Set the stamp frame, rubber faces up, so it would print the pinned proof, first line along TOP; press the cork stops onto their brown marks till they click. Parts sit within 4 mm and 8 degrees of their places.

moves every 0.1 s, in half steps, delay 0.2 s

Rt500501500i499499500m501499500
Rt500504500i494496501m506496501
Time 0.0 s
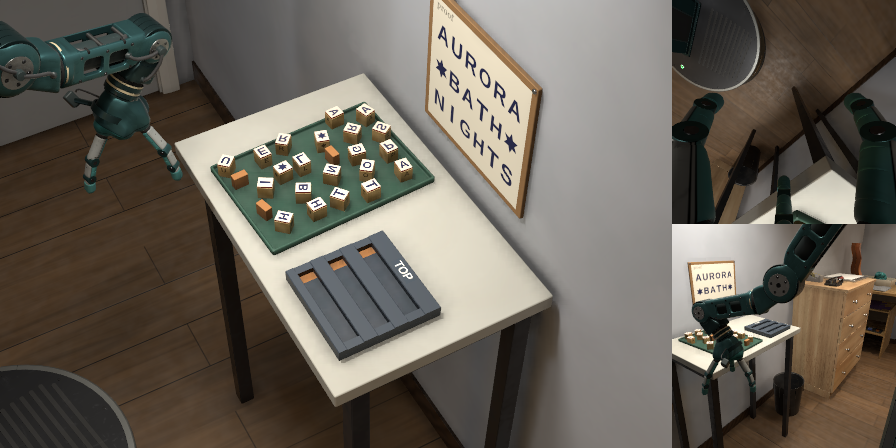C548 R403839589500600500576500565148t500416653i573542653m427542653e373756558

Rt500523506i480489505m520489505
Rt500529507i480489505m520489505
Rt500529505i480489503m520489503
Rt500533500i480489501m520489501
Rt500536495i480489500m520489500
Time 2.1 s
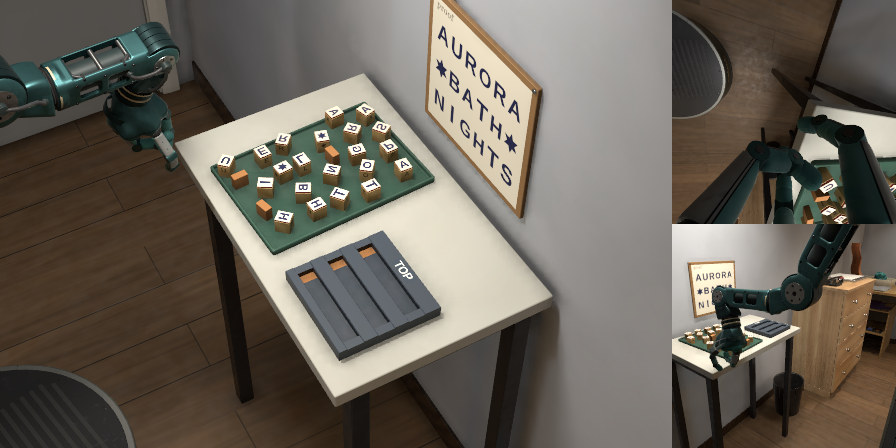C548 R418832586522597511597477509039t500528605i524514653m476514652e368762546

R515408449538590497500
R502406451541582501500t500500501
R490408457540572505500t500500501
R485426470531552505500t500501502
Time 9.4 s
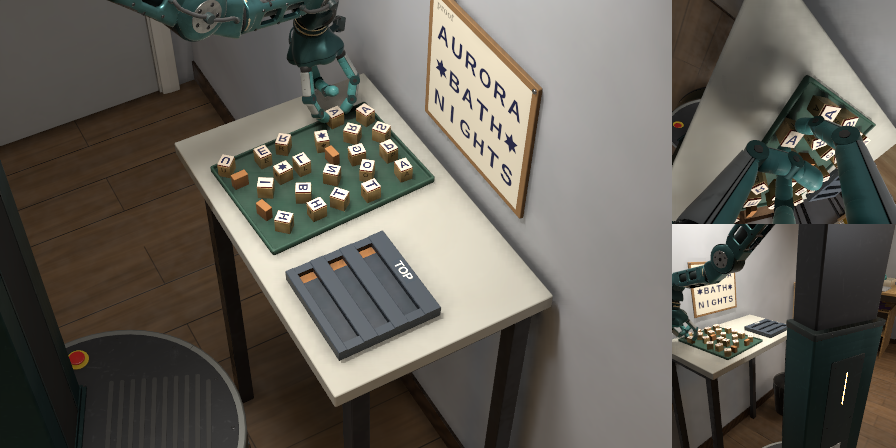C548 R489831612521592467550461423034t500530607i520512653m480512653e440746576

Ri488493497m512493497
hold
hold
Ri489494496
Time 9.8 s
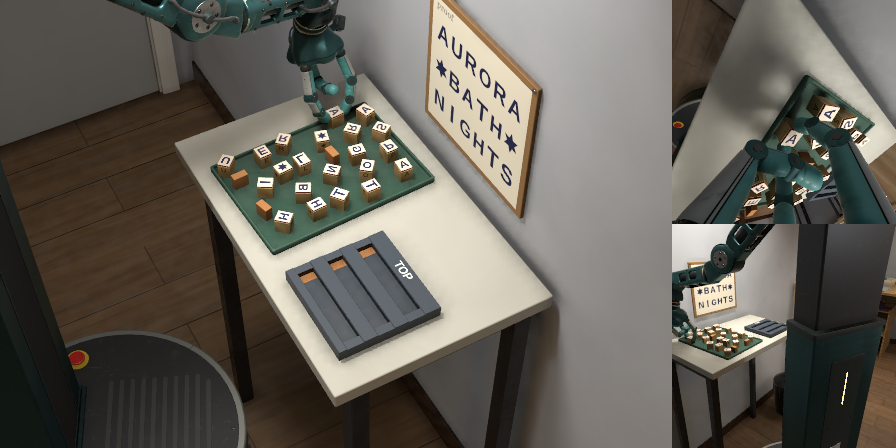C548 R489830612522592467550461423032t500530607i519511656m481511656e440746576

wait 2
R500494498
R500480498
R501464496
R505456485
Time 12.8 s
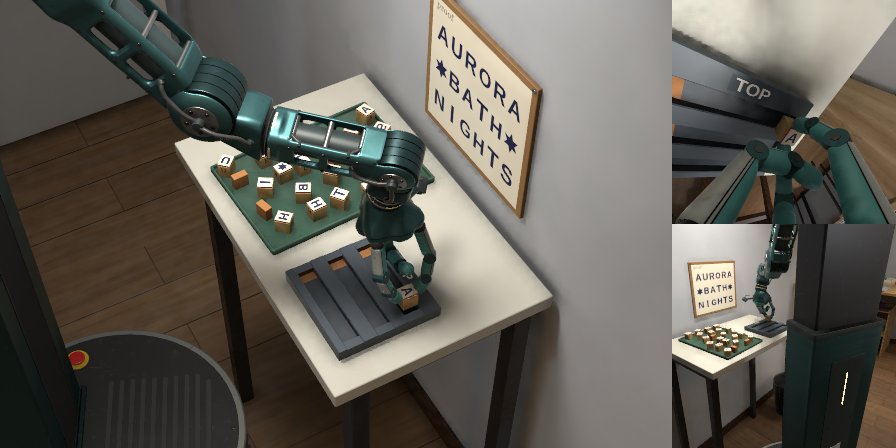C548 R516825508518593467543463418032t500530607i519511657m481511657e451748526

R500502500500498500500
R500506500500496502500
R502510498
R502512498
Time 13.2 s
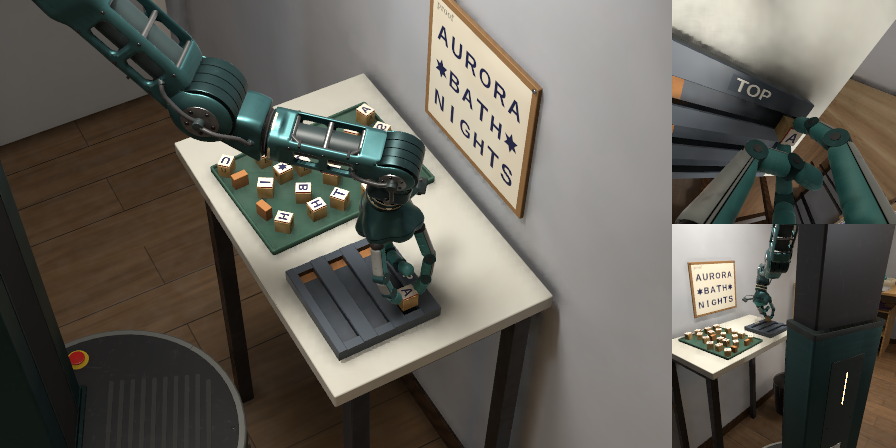C548 R516826508518593467544463418032t500530607i519511657m481511657e451748526

R502510498
R501508496
R501504496
R502502498
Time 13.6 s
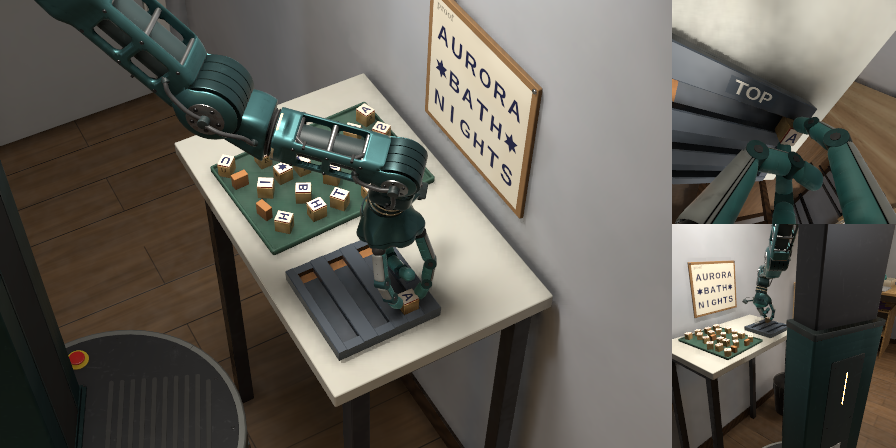C548 R516828507518593468545463418032t500530607i519511657m481511657e453746525

R502502500
R500504500
hold
hold
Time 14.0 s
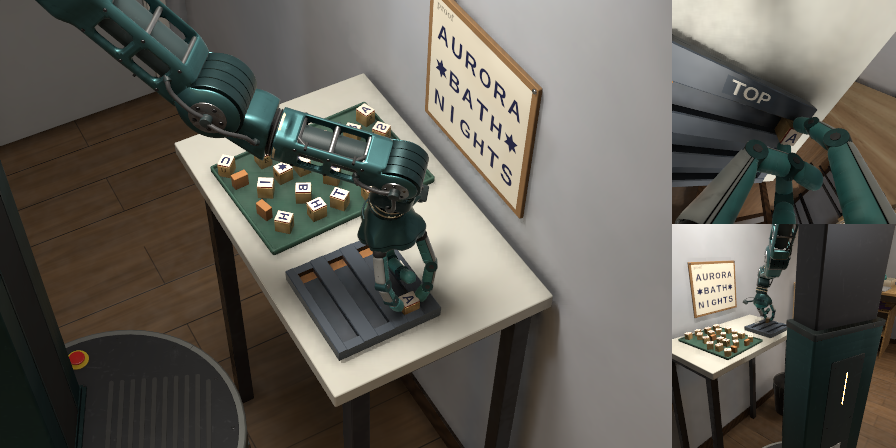C548 R517829507518593468545463418032t500530607i519511657m481511657e454746525

hold
R500500500i503502500m497502500
Ri505503500m495503500
Ri506503500m494503500
hold
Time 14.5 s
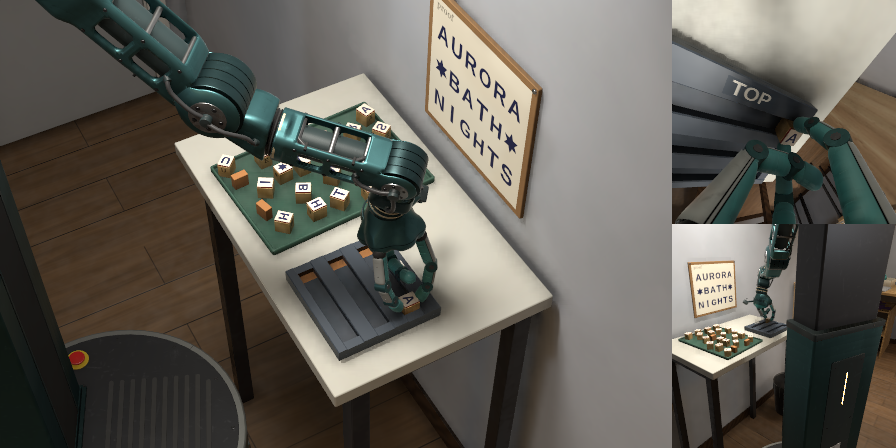C548 R517829507518593468545463418034t500530607i520512657m480511657e454746525

Ri501500498m499500498
Ri499500497m501500497
hold
Ri500500498m500500498
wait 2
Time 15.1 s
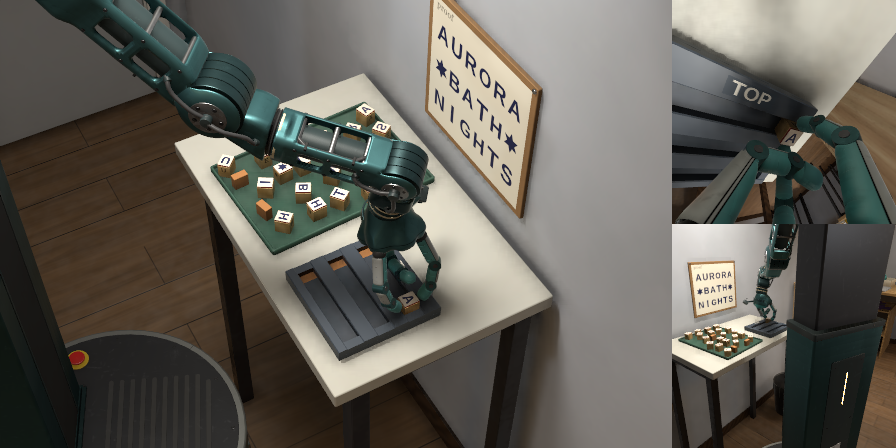C548 R517829507518593468545463418039t500530607i523513654m477513654e454746525

Ri501500499
Rm499500499
R500498500
R500490500
R498482502
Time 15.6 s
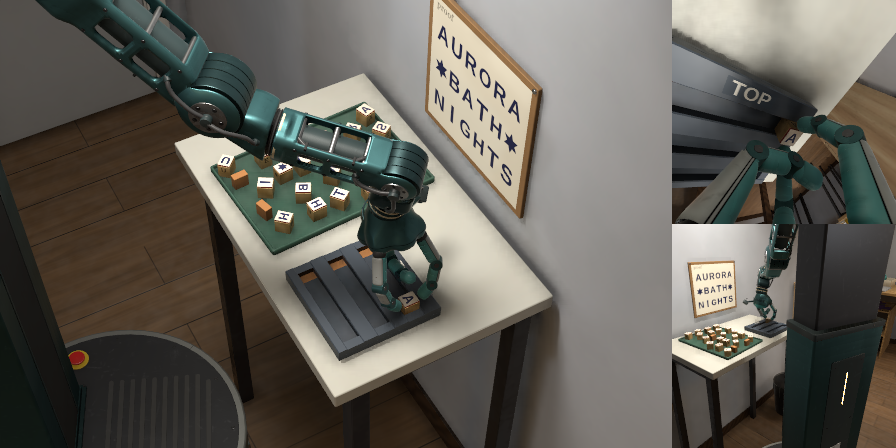C548 R517829507518593468545463418039t500530607i523514653m477513653e454746525

R490476510500496498500
R474478525499492496500
R450486549499486494500
R427494572499480494500
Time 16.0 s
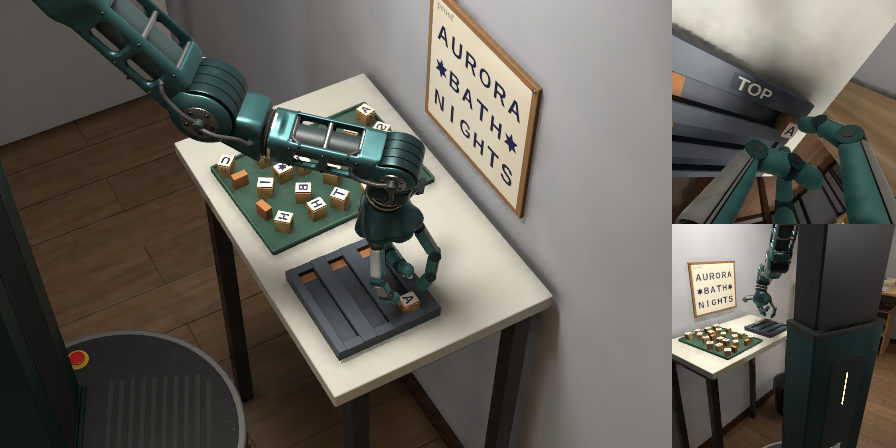C548 R515825508519593468546463419040t500530606i524514652m476514652e451749526

R410500587499476496500
R403502594502472498500
R401502597502470500500
R403500596502472500500
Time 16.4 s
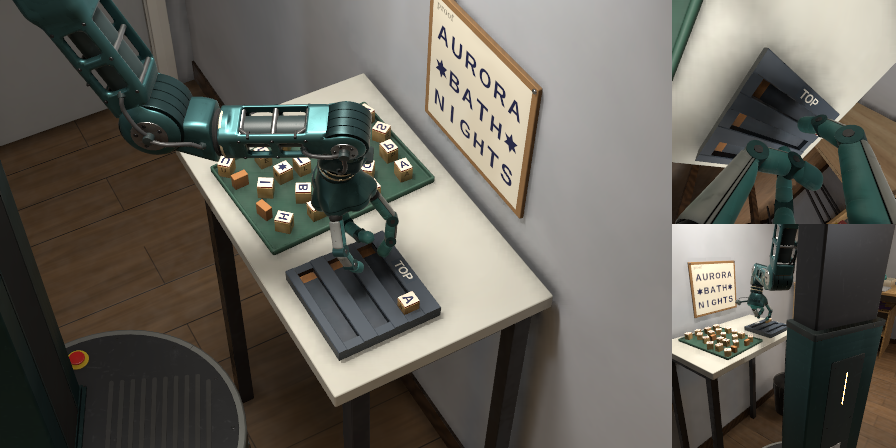C548 R497823527528592472558461429040t500530607i524514652m476514652e425764535

R403502596502472502500
R403502596503470504500
R403500596503470504500
R403500596505472505500
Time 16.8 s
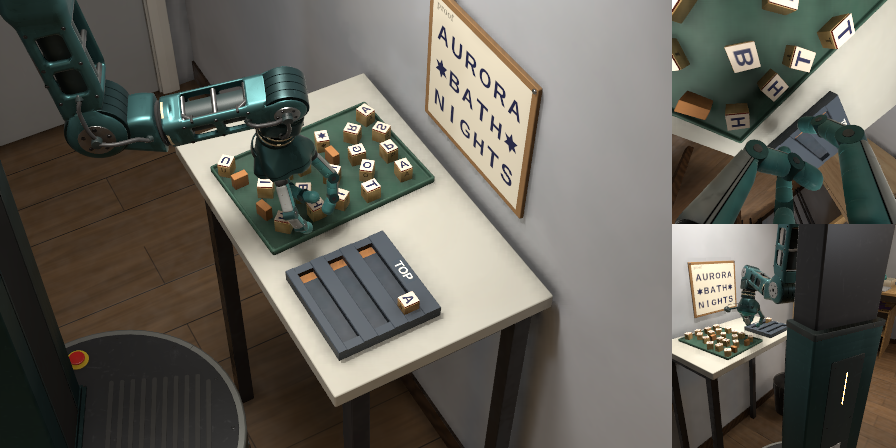C548 R479823545533592479571461441040t500530607i524514652m476514652e409767539

R405502596503472508500
R407502595501470508500
R412504589502472510500
R421506581500476510500
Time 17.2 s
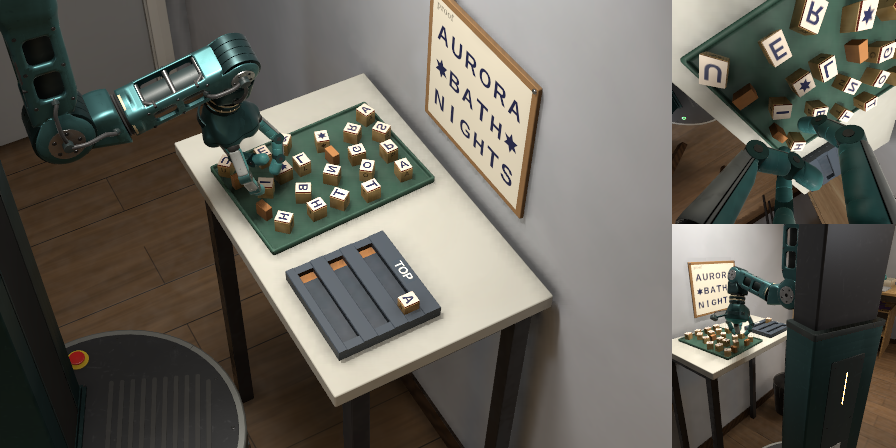C548 R458823566533593487583465457040t500530607i524514652m476514652e395768537

R443510557499484508500
R469512534499490508500
R488508514
R497504505
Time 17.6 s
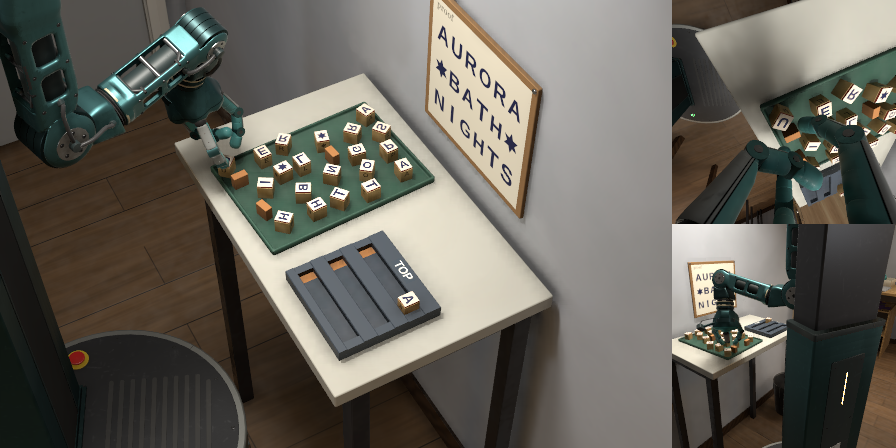C548 R443825580530595491590469470040t500530607i524514652m476514652e394768534

hold
hold
R500508500
R500518500502498500500
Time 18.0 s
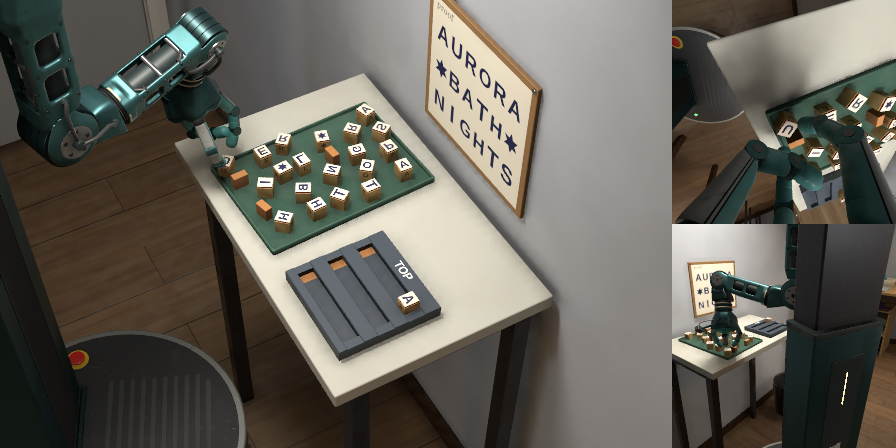C548 R442826581528596491591471471040t500530607i524514652m476514652e395768535

R500522500
R500520500
R500514500
R500508500
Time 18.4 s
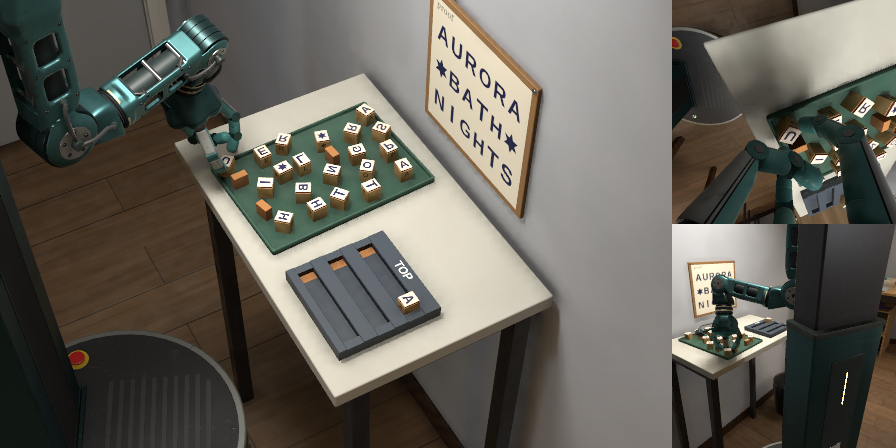C548 R442830581528596492591471472040t500530607i524514652m476514652e395768535

hold
hold
hold
Ri492495500m509495500
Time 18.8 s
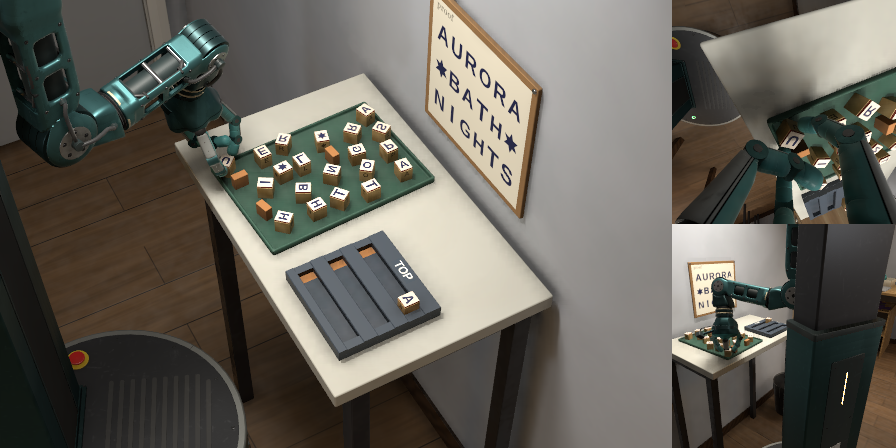C548 R442831581528596492591471472040t500530607i524514652m476514652e395768535

Ri492495502m508495502
Ri492495501m508495501
Ri491495500m509495500
Ri489494499m510494499
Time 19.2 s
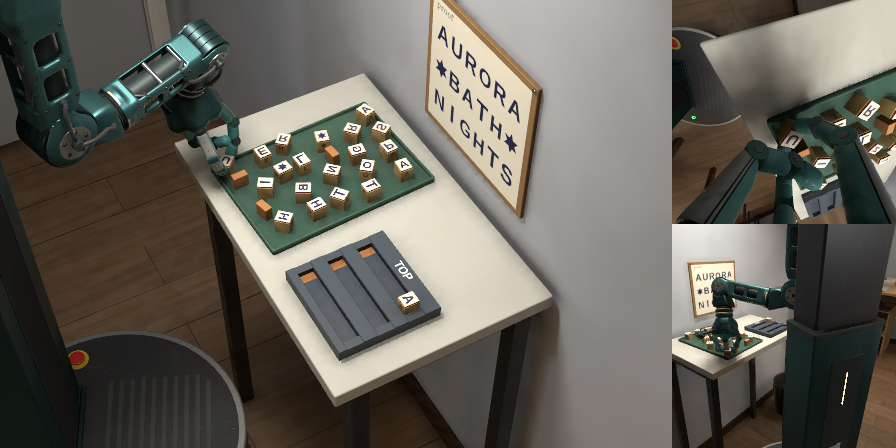C548 R442831581528596492591471472034t500530607i520511654m481511654e395768535

Ri489493498m511494498
hold
R500504500m511494496
hold
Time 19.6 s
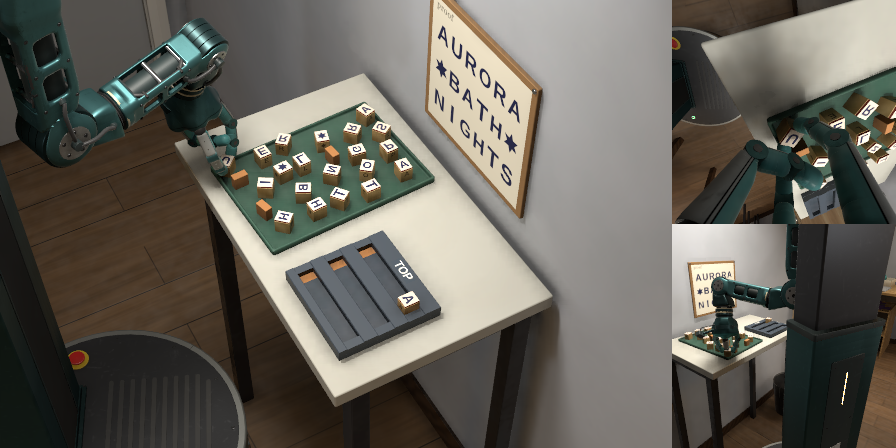C548 R442830581528596492591470472032t500530607i519511657m481511657e395768535

hold
R500494500
R500480500
R502466498503498495500
R506458489506492491500
